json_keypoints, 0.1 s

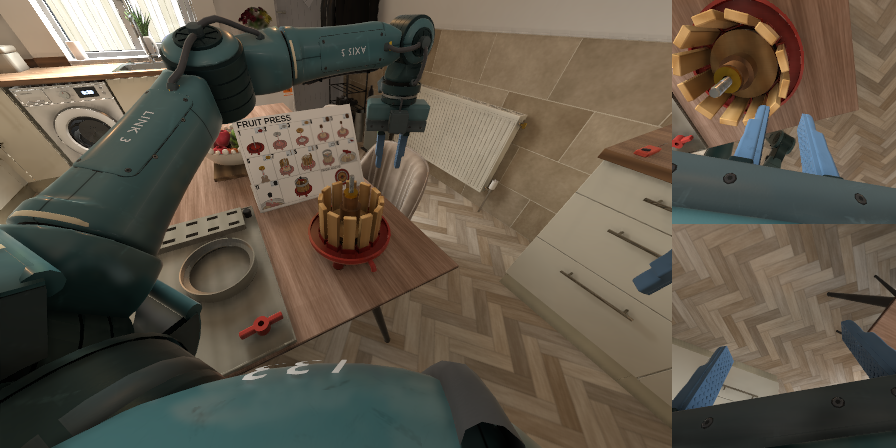R 399 -296 275, 0 0 -100, 0 100 0, 110. L 569 131 268, -1 0 -100, 36 -93 0, 30. Base. Head 26 43. Camera 104 36 507, 66 32 -68, 43 -90 0
{"right": {"points": [399.3, -296.0, 394.5, 399.2, -361.2, 274.7, 398.6, -231.2, 274.4]}, "left": {"points": [569.7, 131.7, 388.1, 577.9, 107.8, 268.2, 559.6, 154.4, 268.1]}, "base": [0.0, 0.0, 0.000], "head": [0.449, 0.751]}

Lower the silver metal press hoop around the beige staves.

{"right": {"points": [399.2, -296.0, 394.4, 399.1, -361.2, 274.5, 398.5, -231.2, 274.3]}, "left": {"points": [569.8, 131.5, 388.1, 577.9, 107.6, 268.1, 559.7, 154.3, 268.0]}, "base": [0.1, -1.1, 0.020], "head": [0.447, 0.750]}
